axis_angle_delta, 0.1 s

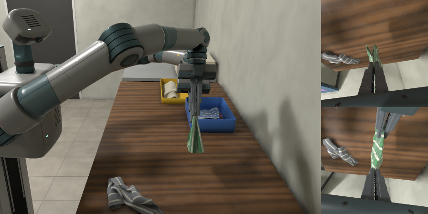R 664 -59 270, 1 -43 -90, 100 2 0, 3. L 667 31 202, 2 -68 -73, 100 2 0, 4. Base. Camera 567 -1032 676, -3 93 -37, 100 4 2

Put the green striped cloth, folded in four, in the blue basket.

right position: 0.4 1.2 -0.3; rotation: 1.00 0.02 0.00 8.4; gripper: 0.1
left position: 0.3 1.9 1.4; rotation: 1.00 0.03 0.00 9.0; gripper: 0.0
base: 0.0 0.0 0.0
